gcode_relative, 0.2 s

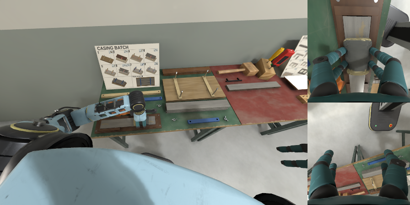R 244 -402 306, 0 0 -100, 0 100 0, 112, tips 19 -66 131, 19 66 131, -19 66 131, -19 -66 131. L 326 156 40, -2 0 -100, -93 -36 1, 50, tips 19 31 131, 19 -36 131, -19 -35 131, -19 32 131. Base. Head 16 58. Camera 117 18 634, 51 15 -85, 27 -96 0

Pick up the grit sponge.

T1 G91 G1 X0.2 Y-0.4 Z-0.2
T2 G91 G1 X14.6 Y-37.9 Z-0.9 A0.0 B0.0 C0.0 S46.3
